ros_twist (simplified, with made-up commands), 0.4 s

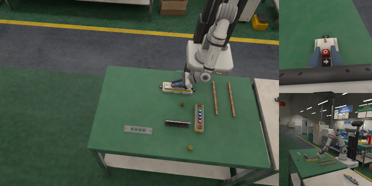R 405 -253 51, 2 -84 -55, -100 -2 0, 25. Base. Camera 1262 -396 1206, -55 -6 -83, -11 99 0

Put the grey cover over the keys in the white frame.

twist: {linear: {x: 0.058, y: -0.034, z: 0.074}, angular: {x: 0.00, y: 0.00, z: 0.00}}
gripper: {position: 0.025}
cmd_vel: {linear: {x: 0.000, y: 0.000}, angular: {z: 0.000}}
